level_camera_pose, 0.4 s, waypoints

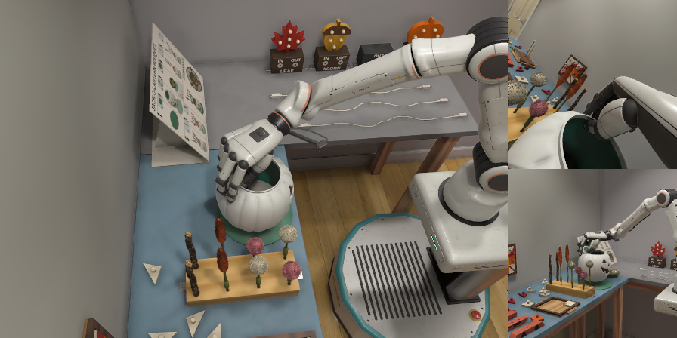R -33 847 540, -41 84 -35, -62 -54 -57, 1, tips 22 53 177, 35 75 178, 10 75 177, -15 61 79, -31 59 72. Base. Camera 1057, 2 81 59, 100 -3 0
R492712385459584465438446443001t500500500i500500500m500500500r500500500l500500500 B500500500

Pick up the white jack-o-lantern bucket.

R494712385462586467437449442001t502538484i495484493m498486493l501500500
